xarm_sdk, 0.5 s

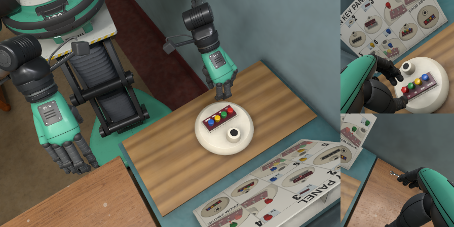R 501 -20 341, 0 0 -100, 100 0 0, 96, tips 15 -12 123, 21 106 124, 4 106 125, -13 107 122, -28 104 102. L 419 339 177, 0 -1 -100, -99 -14 0, 27, tips 15 -26 125, 24 -67 125, 6 -68 125, -10 -40 66, -22 -39 60. Base. Camera 805 133 863, -48 7 -88, 38 92 -13
right.set_servo_cartesian([500.8, -20.0, 340.9, -180.0, 0.0, 90.0])
right.set_gripper_position(850)
right.move_thumb(15.0, -11.9, 123.1)
right.move_index(21.1, 105.6, 124.2)
right.move_middle(4.0, 106.2, 125.3)
right.move_ring(-12.5, 106.7, 121.6)
right.move_little(-28.1, 104.3, 102.2)
left.set_servo_cartesian([419.1, 339.5, 176.7, 179.7, -0.4, -81.7])
left.set_gripper_position(238)
left.move_thumb(14.8, -25.7, 124.5)
left.move_index(23.8, -67.4, 125.1)
left.move_middle(6.2, -67.8, 124.9)
left.move_ring(-9.9, -39.9, 66.0)
left.move_little(-21.5, -38.9, 59.5)
base.move(0.0, 0.0, 0.0)

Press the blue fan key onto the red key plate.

finish()
